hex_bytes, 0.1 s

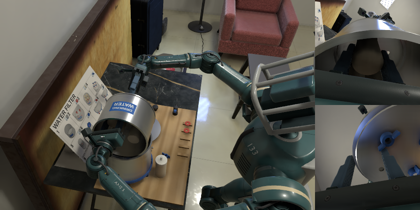R -79 721 831, -20 -2 -98, -26 97 3, 50. L -131 756 724, 18 -3 98, 90 -41 -18, 46. Base. Camera 1836, 2 69 73, 100 -3 0

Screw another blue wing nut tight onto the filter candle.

8527F08068008008008C1800800800800800800AB2800800800
